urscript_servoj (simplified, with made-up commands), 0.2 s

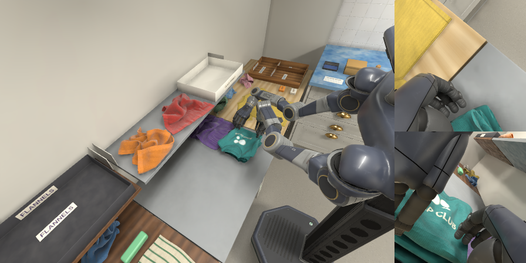R joints 25 50 10 25 48 -98 -117, 557 -268 71, 12 37 -92, 11 92 38, 36, tips 14 21 124, 21 73 125, 4 73 125, -13 73 122, -27 75 109. L joints -44 64 -44 21 46 -67 -42, 424 -252 72, 12 37 -92, 11 92 38, 37, tips 15 -21 124, 21 -72 125, 4 -73 125, -13 -73 122, -28 -75 110. Torso joints 666. Base. Camera 238 622 978, 43 -56 -71, -84 -54 -8
right: servoj([0.4441, 0.8730, 0.1737, 0.4450, 0.8314, -1.7153, -2.0418])
right: rq_move(158)
right: set_thumb([0.014, 0.021, 0.124])
right: set_index([0.021, 0.073, 0.125])
right: set_middle([0.004, 0.073, 0.125])
right: set_ring([-0.013, 0.073, 0.122])
right: set_little([-0.027, 0.075, 0.109])
left: servoj([-0.7667, 1.1256, -0.7664, 0.3683, 0.8097, -1.1677, -0.7406])
left: rq_move(158)
left: set_thumb([0.015, -0.021, 0.124])
left: set_index([0.021, -0.072, 0.125])
left: set_middle([0.004, -0.073, 0.125])
left: set_ring([-0.013, -0.073, 0.122])
left: set_little([-0.028, -0.075, 0.110])
set_torso([0.666])
set_base([0.000, 0.000, 0.0000])

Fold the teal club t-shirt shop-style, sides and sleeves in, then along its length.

right: servoj([0.4410, 0.8582, 0.1674, 0.5175, 0.8215, -1.7408, -2.0034])
right: rq_move(148)
right: set_thumb([0.015, 0.019, 0.124])
right: set_index([0.021, 0.074, 0.125])
right: set_middle([0.004, 0.074, 0.125])
right: set_ring([-0.013, 0.075, 0.122])
right: set_little([-0.027, 0.077, 0.109])
left: servoj([-0.7480, 1.1190, -0.7594, 0.4171, 0.8109, -1.1779, -0.7307])
left: rq_move(149)
left: set_thumb([0.015, -0.019, 0.124])
left: set_index([0.021, -0.074, 0.125])
left: set_middle([0.004, -0.074, 0.125])
left: set_ring([-0.013, -0.075, 0.122])
left: set_little([-0.028, -0.076, 0.110])
set_base([0.000, 0.000, -0.0002])
